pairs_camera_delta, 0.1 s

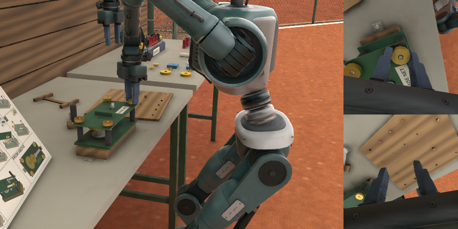R -231 -286 1592, -1 93 36, 58 -29 76, 42. L -134 -54 1379, -2 94 35, 65 28 -71, 28. Base. Camera 559, 2 -94 -35

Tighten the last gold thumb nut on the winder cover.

R: position x=+0 y=+0 z=+0 | L: position x=-2 y=-1 z=+0 rotation rx=-0.4 ry=+28.8 rz=+10.6 grip=-9 | base forward=+0 left=+0 turn_left=+0.0
